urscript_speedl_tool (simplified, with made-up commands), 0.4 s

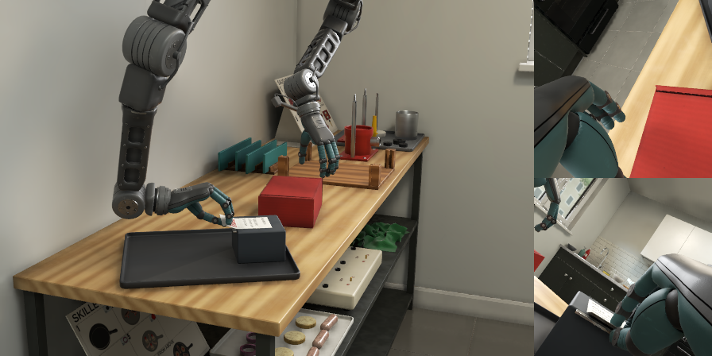R -93 497 1533, 70 71 11, 70 -71 11, 0, tips 15 39 124, 21 54 125, 4 54 125, -12 52 122. L 128 447 1849, -8 98 16, -58 -17 79, 81, tips 15 1 125, 21 -95 126, 4 -95 125, -13 -96 122. Base. Camera 589, 0 25 97, 100 -1 0

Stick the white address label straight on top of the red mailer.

right: speedl(in_tool([0.002, -0.002, -0.095, 0.00, 0.00, 0.00]), a=5)
right: rq_move(255)
right: set_thumb([0.000, 0.000, 0.000])
right: set_index([0.000, -0.004, 0.000])
right: set_middle([0.000, -0.003, -0.001])
right: set_ring([0.000, 0.000, 0.000])
left: speedl(in_tool([0.000, 0.000, 0.000, 0.00, 0.00, 0.00]), a=5)
left: rq_move(40)
left: set_thumb([0.000, 0.000, 0.000])
left: set_index([0.000, 0.000, 0.000])
left: set_middle([0.000, 0.000, 0.000])
left: set_ring([0.000, 0.000, 0.000])
set_base([0.000, 0.000, 0.000])
